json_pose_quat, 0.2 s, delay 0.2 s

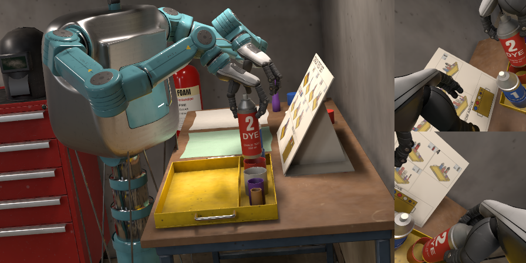R 533 -73 204, 0 1 -100, 96 29 0, 44, tips 15 15 124, 21 74 125, 3 74 125. L 466 120 218, 1 2 -100, -100 5 0, 67, tips 15 -5 125, 21 -88 126, 4 -88 126. Base. Camera 1338 -1397 595, -57 78 -27, 82 56 -12
{"right": {"position": [0.533, -0.073, 0.204], "rotation": [0.004, -0.594, -0.804, -0.001], "gripper": 0.044, "thumb": [0.015, 0.015, 0.124], "index": [0.021, 0.074, 0.125], "middle": [0.003, 0.074, 0.125]}, "left": {"position": [0.466, 0.120, 0.218], "rotation": [0.009, -0.688, 0.726, 0.006], "gripper": 0.067, "thumb": [0.015, -0.005, 0.125], "index": [0.021, -0.088, 0.126], "middle": [0.004, -0.088, 0.126]}, "base": [0.000, 0.000, 0.000]}

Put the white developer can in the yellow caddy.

{"right": {"position": [0.528, -0.054, 0.202], "rotation": [0.003, -0.604, -0.797, -0.001], "gripper": 0.030, "thumb": [0.018, 0.048, 0.116], "index": [0.020, 0.052, 0.119], "middle": [0.004, 0.064, 0.122]}, "left": {"position": [0.447, 0.219, 0.235], "rotation": [0.007, -0.757, 0.654, 0.007], "index": [0.022, -0.087, 0.126]}}
